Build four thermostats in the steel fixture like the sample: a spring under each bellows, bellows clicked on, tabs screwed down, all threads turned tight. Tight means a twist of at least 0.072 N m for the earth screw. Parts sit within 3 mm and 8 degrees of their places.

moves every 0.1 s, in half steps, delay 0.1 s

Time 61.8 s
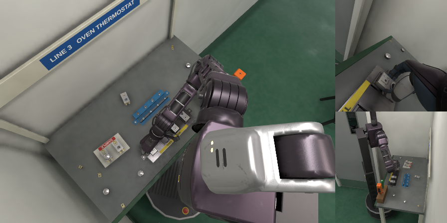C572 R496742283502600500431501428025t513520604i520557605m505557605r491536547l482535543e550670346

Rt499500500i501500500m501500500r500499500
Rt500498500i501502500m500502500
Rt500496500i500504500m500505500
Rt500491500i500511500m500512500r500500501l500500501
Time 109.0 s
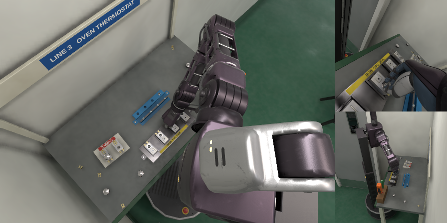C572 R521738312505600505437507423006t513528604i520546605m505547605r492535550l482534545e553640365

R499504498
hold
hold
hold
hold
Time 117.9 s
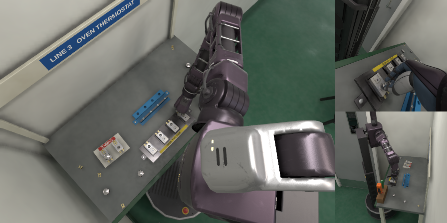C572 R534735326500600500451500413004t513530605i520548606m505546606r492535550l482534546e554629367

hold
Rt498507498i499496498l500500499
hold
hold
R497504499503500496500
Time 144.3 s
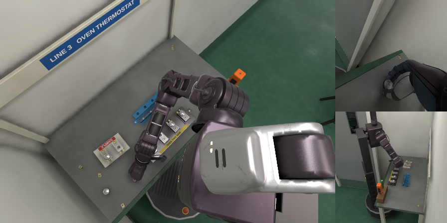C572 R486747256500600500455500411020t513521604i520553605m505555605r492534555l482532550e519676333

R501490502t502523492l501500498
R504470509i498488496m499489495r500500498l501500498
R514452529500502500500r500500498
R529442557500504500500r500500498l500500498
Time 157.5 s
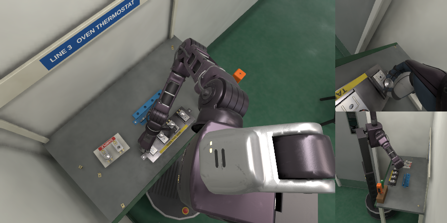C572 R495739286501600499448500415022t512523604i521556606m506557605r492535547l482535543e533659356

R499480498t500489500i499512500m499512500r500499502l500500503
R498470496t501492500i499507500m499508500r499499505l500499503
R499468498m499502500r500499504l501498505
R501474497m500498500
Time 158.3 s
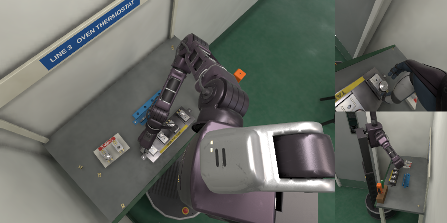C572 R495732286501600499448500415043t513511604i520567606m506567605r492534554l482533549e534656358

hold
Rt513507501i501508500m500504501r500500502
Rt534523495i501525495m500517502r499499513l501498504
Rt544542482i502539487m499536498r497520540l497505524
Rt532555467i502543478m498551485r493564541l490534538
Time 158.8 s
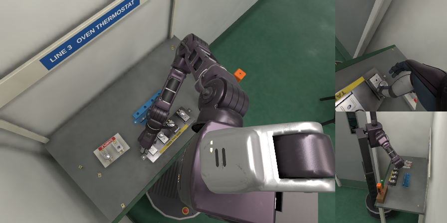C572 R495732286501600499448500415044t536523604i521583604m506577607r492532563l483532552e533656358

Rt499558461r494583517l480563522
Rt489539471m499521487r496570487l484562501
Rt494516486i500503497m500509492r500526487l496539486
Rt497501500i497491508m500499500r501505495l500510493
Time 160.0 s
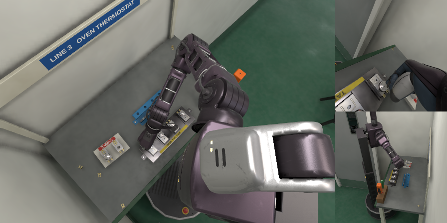C572 R495732286501600499448500415000t521540569i515543605m505537567r492534557l480532553e534656358

R499498498488490503500t498498499i500498500
R500500500476484505500i500499500
R498500501468480506500t499499500
R495500504466480507500
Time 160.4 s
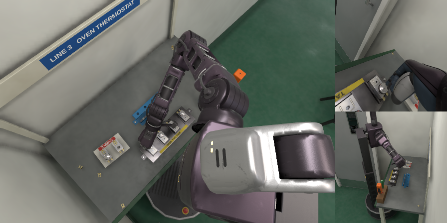C572 R495732286499599488455489412000t518537568i515540605m505537563r492534556l481532550e531653359

R494502507472482507500e405452496
R496504506478486504500e426470489
R502506499485490501500
R504508498491494500500
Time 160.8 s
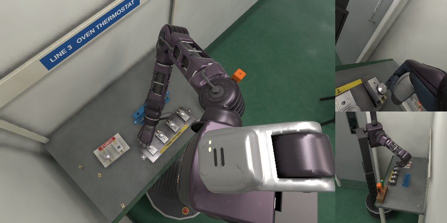C572 R494732286497595469466470411000t518537568i515540605m505537563r492534556l481532550e515645359

R504508498496496500500
R501506497497498499500e501506497
hold
R499502498
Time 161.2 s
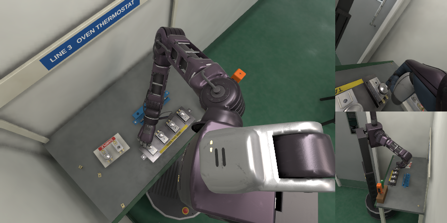C572 R495734286498594466468467411000t518537568i515540605m505537563r492534556l481532550e512646357

hold
hold
R501500497
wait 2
R501506497
R501512497
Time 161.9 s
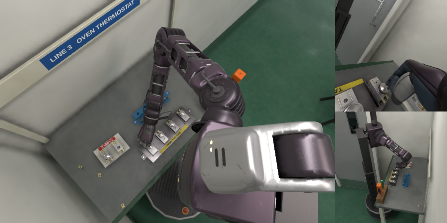C572 R495734286498594466468467411000t518537568i515540605m505537563r492534556l481532550e513646357

R499526498
R499536498
R501528497
R503526501
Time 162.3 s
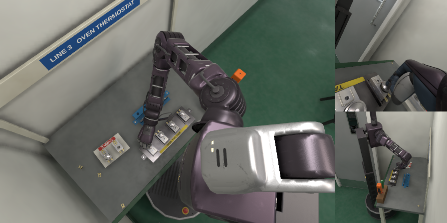C572 R494737286497593464468465412000t518537568i515539604m505537563r492534556l481532550e512648356

hold
Ri499502501
hold
R501518502
R501504502i499503501
R504490505
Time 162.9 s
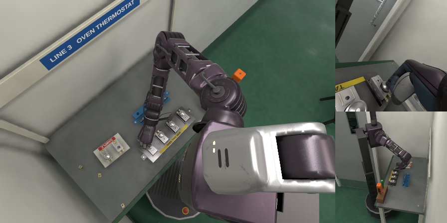C572 R494737286497594465468466412000t518537568i515540604m505537563r492534556l481532550e512649356

R512482512
R527478525
R544484541i500499500e549478528
R551492551e559482527
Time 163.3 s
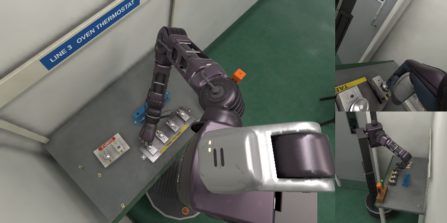C572 R497734289498594466468467411000t518537568i514542605m505537563r492534556l481532550e515645359

R550502549i500498500e554488521
R537510536e536496512
R521514521e521504503
R506520508e509514496
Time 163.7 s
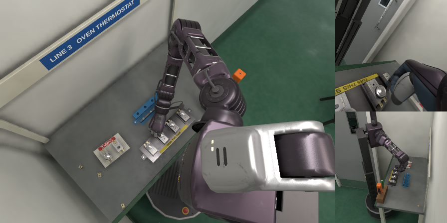C572 R507734299498594466468467411000t518537568i515540604m505537563r492534556l481532550e525643363

R500534500e501526488
R499534498
R501526502i500502501
Ri500501500
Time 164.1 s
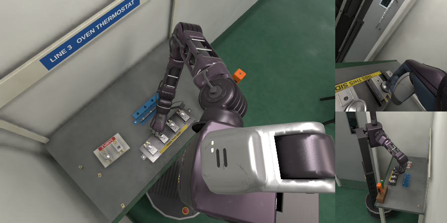C572 R507737299497593465468466412000t518537568i515538604m505537563r492534556l481532550e526645362

Ri500502501
hold
Ri499500500
R502510499i500502500
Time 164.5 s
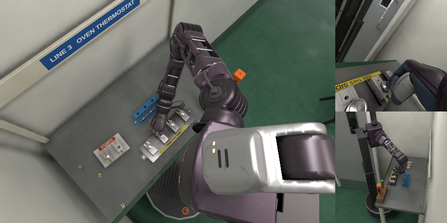C572 R507737299497593464468465412000t518537568i515540604m505537563r492534556l481532550e527645362

R503496501
R508486507i500501500
R517478516i499504502e528480513
R535480532i500500501e548476517
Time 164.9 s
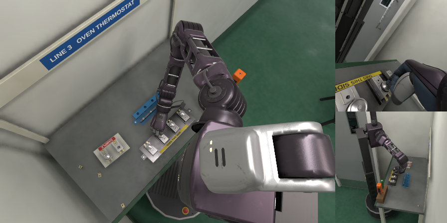C572 R508736300498594466468467411000t518537568i515541605m505537563r492534556l481532550e528644363

R548488546i500498500e553478515
R550498549e549482510
R543506544e537492504
R526512527
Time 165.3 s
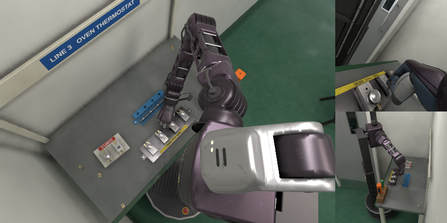C572 R517733309498594466468467411000t518537568i514541605m505537563r492534556l481532550e537639366

R513516514
R504528503
R499536498
R499528498
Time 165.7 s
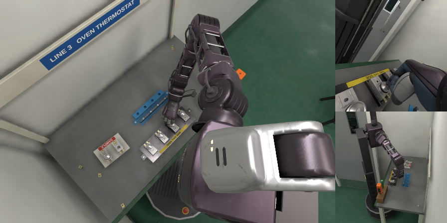C572 R521736313498594466468467411000t518537568i514541605m505537563r492534556l481532550e540641365

hold
hold
hold
R500528500
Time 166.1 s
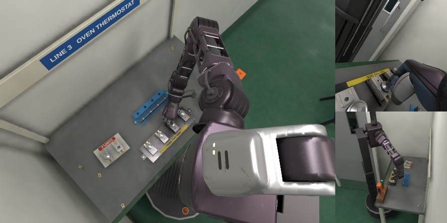C572 R520737313497593464468465412000t518537568i514541605m505537563r492534556l481532550e539642365

Ri500499500
R498530501
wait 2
R500512500i500501500
R501496502
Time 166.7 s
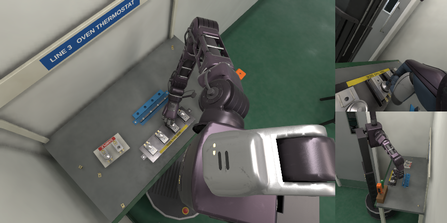C572 R520737313497593464468465412000t518537568i514540604m505537563r492534556l481532550e539642365

R506484508
R517478518i500502501
R536480534i500502501
R549488548
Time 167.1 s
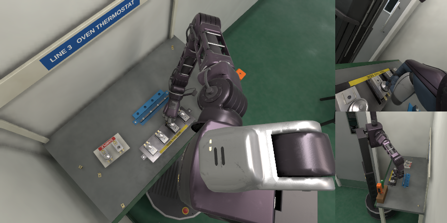C572 R522734315498594466468467411000t518537568i515539604m505537563r492534556l481532550e542639366

R552498553
R544506546i500499500
R527512529
R513516514
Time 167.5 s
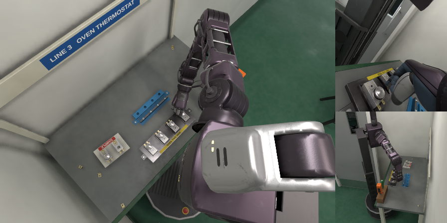C572 R531733324498594466468467411000t518537568i515541605m505537563r492534556l481532550e547635367

R504528503
R500536500
R499530498
hold
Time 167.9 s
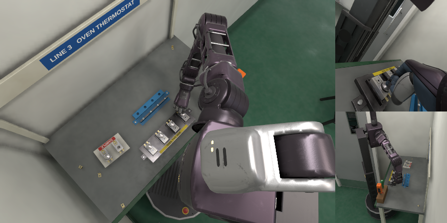C572 R534737327497594465468466412000t518537568i515540605m505537563r492534556l481532550e546639366

hold
hold
R499512498
R497500499500500500500
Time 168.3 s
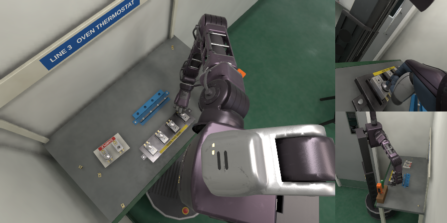C572 R534737327497593465468466412000t518537568i515541605m505537563r492534556l481532550e546639366

Ri500499500
R497502499
hold
hold
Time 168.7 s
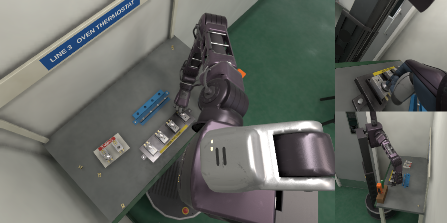C572 R534736327497593464468465412000t518537568i515541605m505537563r492534556l481532550e546639366

R498480496
R497456499502500499500
R497428499
R498418496504500498500
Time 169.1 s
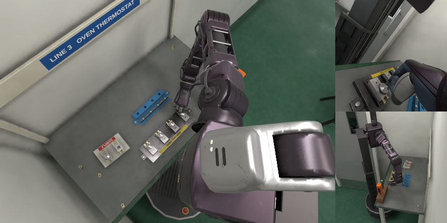C572 R534732327497594465468466412000t518537568i515540604m505537563r492534556l481532550e548635367

R499424494
R498446496
R499472498
hold
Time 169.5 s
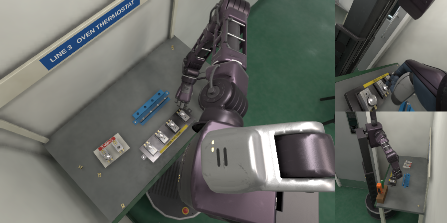C572 R534718327498594467468468411000t518537568i515540604m505537563r492534556l481532550e558622368

hold
hold
hold
Rt500500502i500503501
Rt499499515i498515504
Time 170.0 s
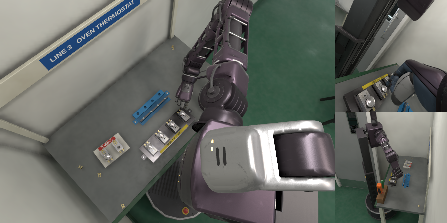C572 R534717327498594466468467411000t518537568i515540604m505537563r492534556l481532550e558621368

Rt497484532i497532503
Rt496465534i498542500l501500500
Rt496456521i499537496
hold
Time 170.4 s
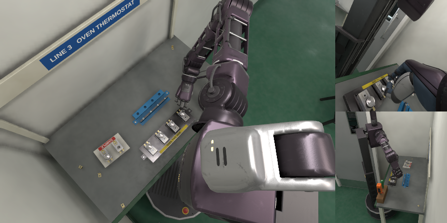C572 R534717327498594466468467411014t515524598i512566608m505537563r492534556l481532550e558621368

Rt499483499
Rt500493498
Ri501503499
hold
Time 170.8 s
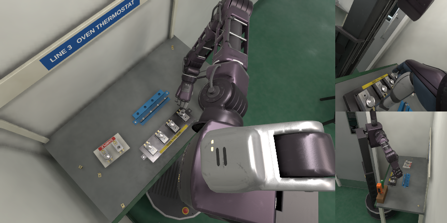C572 R534717327498594466468467411058t513491604i512587605m505537563r492534556l482532550e558621368

R497508499t500499500e498510501
R497524499e498524501
R499540498e498540501
R499544498e500544500
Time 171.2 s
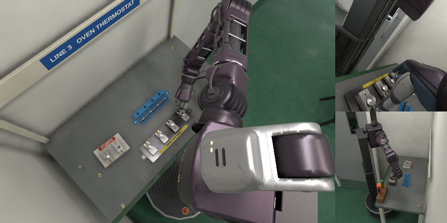C572 R534719327498594466468467411060t513489603i513587605m505537563r492534556l482532550e558623368

R499538498e502538499
R499522498e502524499
hold
hold
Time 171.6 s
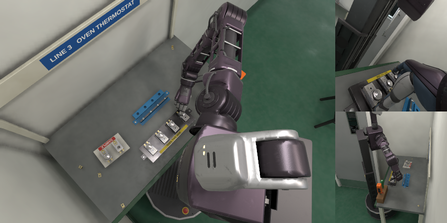C572 R534727327498594466468467411060t513490603i513587605m505537563r492534556l482532550e558631368

hold
hold
R488500512508514498500t500506501i500493501
R476500529517530494500t500511501i500488501
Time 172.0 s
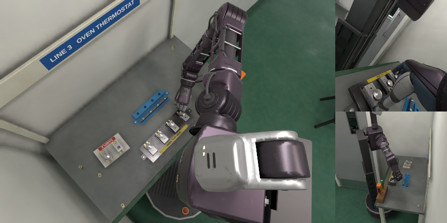C572 R534727327498594466468467411060t513490603i513587605m505537563r492534556l482532550e558631368

R467500547524546491500t500513501i500489500
R460502556530556488500t500512500
R454502562530562484500t500512500i500493499
R452502562530564479500t500512500i500489500
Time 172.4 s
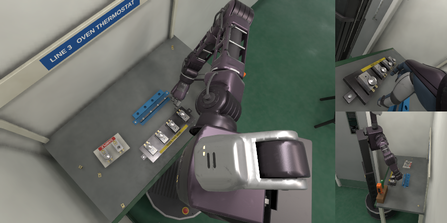C572 R528727336496598482442483420040t513503605i513574606m505537563r492534556l482532550e562626367

R453502564526562476500t500512500i500488500
R454502562524558475500t500510500i500488500
R463502548516544482500t500508500i500488500
R474500530510530489500t499509500i499495500
